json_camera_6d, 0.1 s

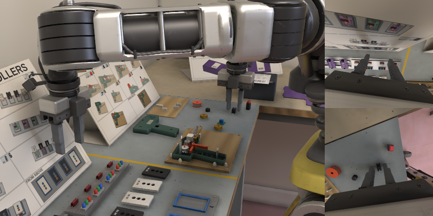R 240 -3 1316, 0 93 36, 92 14 -38, 25. L -210 80 891, 1 93 36, 49 -32 81, 52. Base. Camera 495, -1 -93 -36
{"right": {"position": [0.240, -0.003, 1.316], "rotation": [0.403, -0.335, 0.852, 0.915, 0.143, -0.377], "gripper": 0.025}, "left": {"position": [-0.210, 0.080, 0.891], "rotation": [-0.873, -0.169, 0.458, 0.488, -0.318, 0.813], "gripper": 0.052}, "base": [0.000, 0.000, 0.000]}

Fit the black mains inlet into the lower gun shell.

{"right": {"position": [0.240, -0.003, 1.316], "rotation": [0.403, -0.335, 0.852, 0.915, 0.143, -0.377], "gripper": 0.007}, "left": {"position": [-0.210, 0.079, 0.891], "rotation": [-0.873, -0.169, 0.458, 0.488, -0.318, 0.813], "gripper": 0.052}, "base": [0.000, 0.000, 0.000]}
